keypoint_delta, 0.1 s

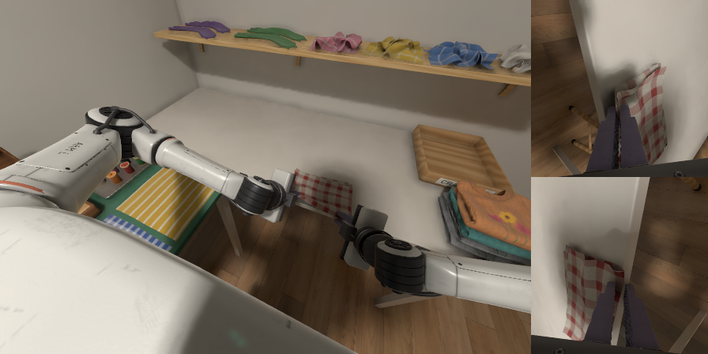R 229 489 255, 8 72 69, -30 68 -67, 13. L 96 476 333, 45 73 51, 31 -67 68, 4. Base. Head 24 49. Camera 1279, 0 76 65, 100 0 0

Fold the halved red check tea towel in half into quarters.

R501500501498504497501498502 L499500498499503497501497503
